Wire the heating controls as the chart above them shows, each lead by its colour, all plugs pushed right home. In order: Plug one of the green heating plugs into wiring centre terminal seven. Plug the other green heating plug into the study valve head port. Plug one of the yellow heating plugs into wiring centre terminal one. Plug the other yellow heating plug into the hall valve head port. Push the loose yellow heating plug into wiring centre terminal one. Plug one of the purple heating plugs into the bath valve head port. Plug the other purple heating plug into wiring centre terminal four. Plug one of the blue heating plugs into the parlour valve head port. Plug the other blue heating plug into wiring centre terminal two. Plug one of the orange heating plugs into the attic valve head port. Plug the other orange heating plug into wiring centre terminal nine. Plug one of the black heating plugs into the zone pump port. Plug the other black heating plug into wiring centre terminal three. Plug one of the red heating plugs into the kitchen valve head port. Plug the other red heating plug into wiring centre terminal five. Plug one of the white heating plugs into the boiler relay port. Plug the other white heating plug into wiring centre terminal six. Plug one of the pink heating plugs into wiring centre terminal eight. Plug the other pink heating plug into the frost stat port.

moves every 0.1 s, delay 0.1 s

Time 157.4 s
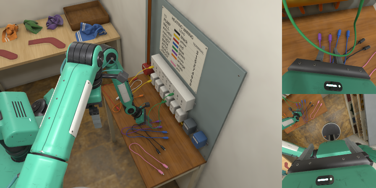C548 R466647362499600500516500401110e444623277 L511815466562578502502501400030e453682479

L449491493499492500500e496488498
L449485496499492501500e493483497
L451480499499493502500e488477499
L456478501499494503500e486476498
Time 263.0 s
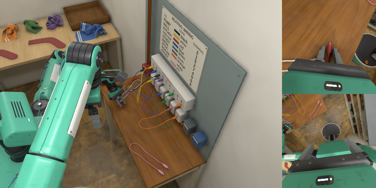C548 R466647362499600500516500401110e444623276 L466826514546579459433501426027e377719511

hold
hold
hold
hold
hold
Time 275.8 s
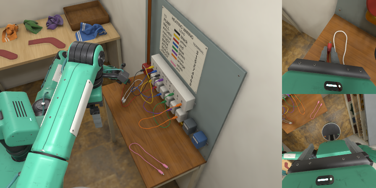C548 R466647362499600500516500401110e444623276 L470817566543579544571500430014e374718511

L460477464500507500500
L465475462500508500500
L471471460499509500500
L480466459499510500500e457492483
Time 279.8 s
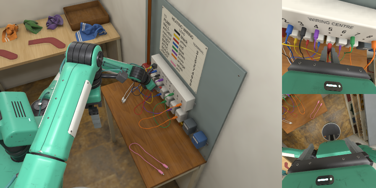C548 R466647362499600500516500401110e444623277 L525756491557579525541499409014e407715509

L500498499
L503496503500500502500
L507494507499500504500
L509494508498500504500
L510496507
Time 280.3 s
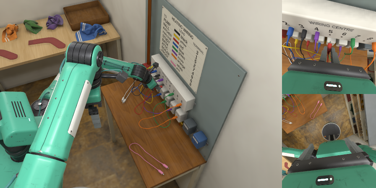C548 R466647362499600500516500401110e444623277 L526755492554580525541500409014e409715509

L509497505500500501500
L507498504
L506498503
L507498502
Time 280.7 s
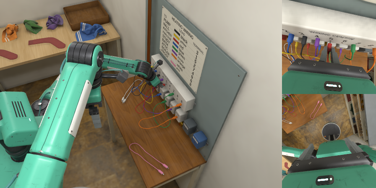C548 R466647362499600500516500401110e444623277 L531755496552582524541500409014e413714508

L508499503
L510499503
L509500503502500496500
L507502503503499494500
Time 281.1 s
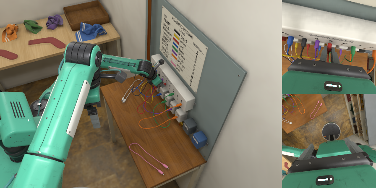C548 R465647362499600500516500401110e444623277 L533755496551583523541500409014e415715507

L504501502502500494500
hold
hold
L504500501501500499500
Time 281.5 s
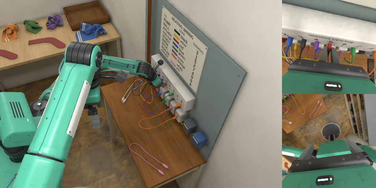C548 R466647362499600500516500401110e444623277 L533755496555580525542500409013e414715508

L501499500500500501500
L497498498499500503500
L496498498499500503500
hold
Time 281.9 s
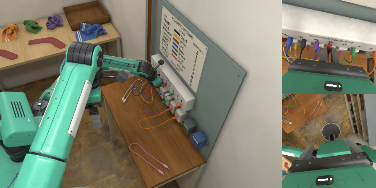C548 R467647362499600500516500401110e444623277 L533755496553582524542500409013e414715508

hold
hold
hold
hold
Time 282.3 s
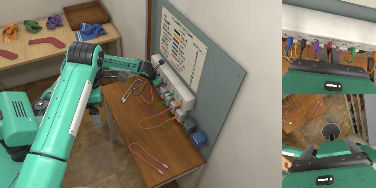C548 R466647362499600500516500401110e444623276 L533755496552582524541500409013e414715508

L498499498
L499499499499500501517
hold
L499498499500500500500
hold
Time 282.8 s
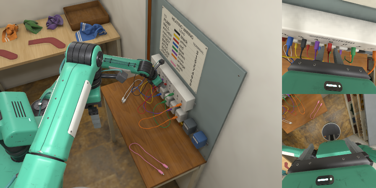C548 R466647362499600500516500401110e444623276 L533755496552582523541500409030e414715507

hold
L499499499
hold
hold
L486492493
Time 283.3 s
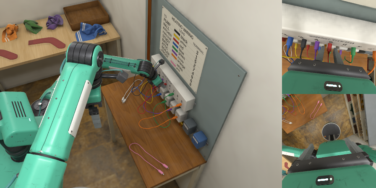C548 R466647362499600500516500401110e444623276 L533755496552582524541500409030e414715507

L471485486e479495505
L458484482501500499500e469494507
L452489481501500498500
L448495480501500498500
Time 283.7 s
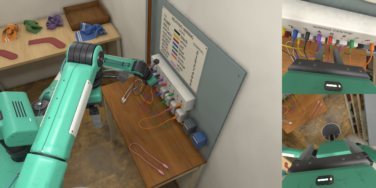C548 R466647362499600500516500401110e444623276 L520750491553581524541500409030e402713510

L447499481501501498500
L446504484501504498500
L447508489500508498500
L452512496500514499500
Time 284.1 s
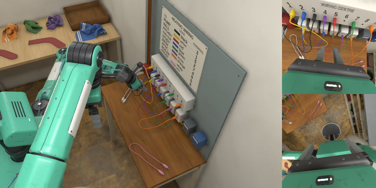C548 R466647362499600500516500401110e444623277 L501750485556579524539500408030e387714511

L457516502500518500500
L463519506500519500500e444502490
L467519508500519500500e450502488
L469519509500520500500e455501487
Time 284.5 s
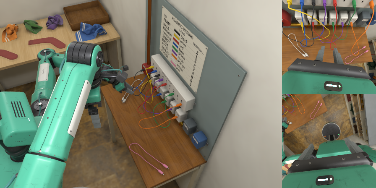C548 R466647362499600500516500401110e444623277 L482758486561578509514500401030e357715507

L469518509499520500500e461499486
L469518508500520500500e466500485
L469518509500519500500
L472519510500519501500
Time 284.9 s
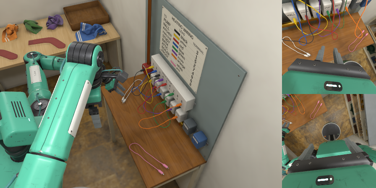C548 R466647362499600500516500401110e444623277 L471765490562578493489500401030e345715502

L475520511500520500500
L479521512500520500500
L483521514500520500500
L486522516501520500500
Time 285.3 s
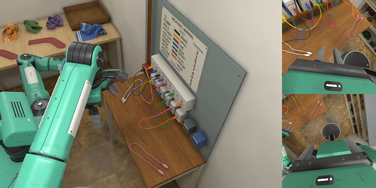C548 R466647362499600500516500401110e444623277 L460775496557578475459500409030e338716499

L489523517501520500500e513510506
L490523518500520500500
L491523518500520500500
L491523518501520500500
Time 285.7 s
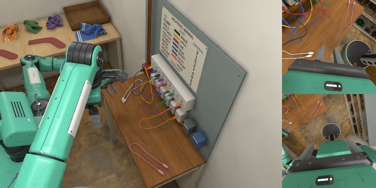C548 R466647362499600500516500401110e444623277 L455785503548578460435500424030e344719502

L491523518501519500500
L492522518501519500500
L491523518501519500500
L491523518500520500500
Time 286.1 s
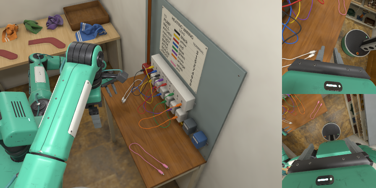C548 R466647362499600500516500401110e444623276 L452795511535579449416501445030e355719506

L491523518500519501500
L492523518501519500500
L494522519501519500500
L501521522501519500500
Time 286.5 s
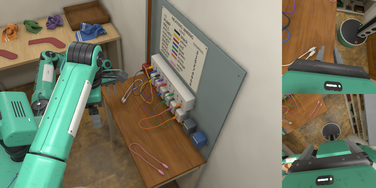C548 R466647362499600500516500401110e444623276 L449804519521579442406501467030e366718509

L512520525501519500500
L524516525501517500500e569515500
L532511524501514500500e568526496
L531509521500510501500
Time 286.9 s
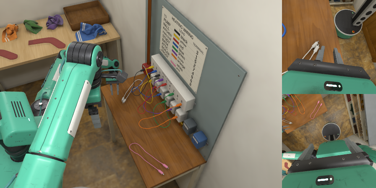C548 R466647362499600500516500401110e444623276 L454813529505579439400501493030e390720511

L528505517500508500500
L517502509
hold
L499498500501500500500
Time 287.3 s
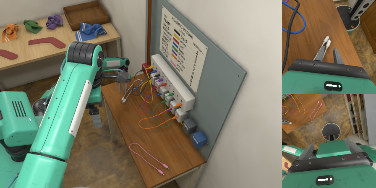C548 R466647362499600500516500401110e444623276 L465816537497579438400501505030e412730507

hold
hold
hold
hold
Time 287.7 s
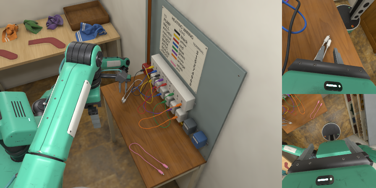C548 R466647362499600500516500401110e444623276 L465816537497579439400501505030e412730507

hold
L500506495500505500490
L502514491500511500500
L503519490500511500500
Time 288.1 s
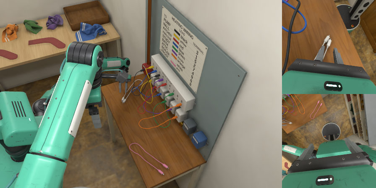C548 R466647362499600500516500401110e444623276 L465818536494579439401501510020e416733505

L501518491501507500500
L498513490e499511499
L496507489e490505502
L495503489
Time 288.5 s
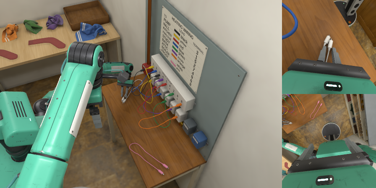C548 R467647362499600500516500401110e444623276 L466825533489579440402500519020e418737504

L497502488
L498501491
hold
L500501495499500500480
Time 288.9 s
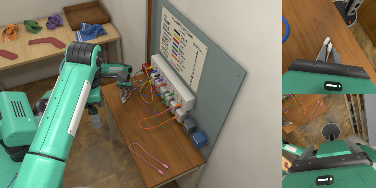C548 R466647362499600500516500401110e444623276 L465826530489580441402500519020e413735506

hold
hold
hold
hold
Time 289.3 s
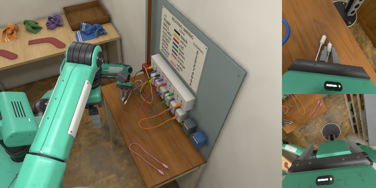C548 R466647362499600500516500401110e444623276 L465826529489579440402500519013e413735506

hold
L495486495500495500500
L491470491500489500500
L486456490501484499500
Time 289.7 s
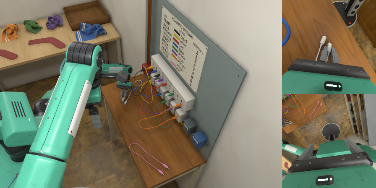C548 R467647362499600500516500401110e444623276 L464823528491579440401500514013e405730508

L485451487500482499500
L484449486500480500500
L486450485499480500500
L489451483499480500500
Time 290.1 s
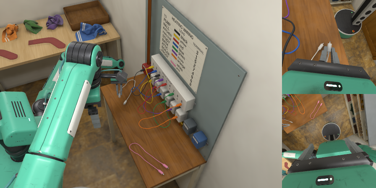C548 R466647362499600500516500401110e444623276 L459804523508580440401501488013e380719511

L493450479499481500500
L497451474499482500500
L501453470499483500500e460495491
L507455467499484500500e468499492
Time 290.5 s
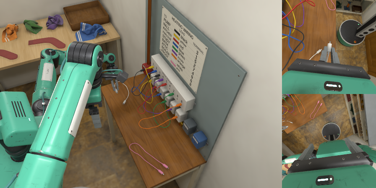C548 R466647362499600500516500401110e444623276 L457786515522579443406501465013e364714509

L511457466500485499500
L513458464500485499500
L512460463499486500500
L513461461499486500500
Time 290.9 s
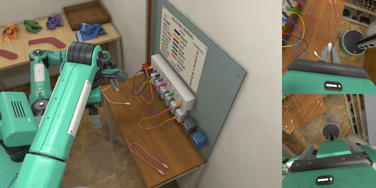C548 R466647362499600500516500401110e444623277 L461767500536579451418501442013e351713505

L514463461500486500500
L516465459500486500500
L518468457499486500500
L519471455499487500500
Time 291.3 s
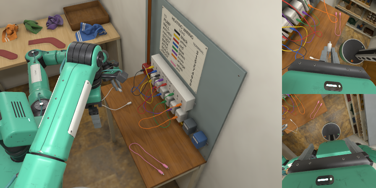C548 R466647362499600500516500401110e444623277 L467754485544579458430501429013e350712505

L520473455500487499500
L520475454500487499500
L520476453500487500500
L520478453500487500500
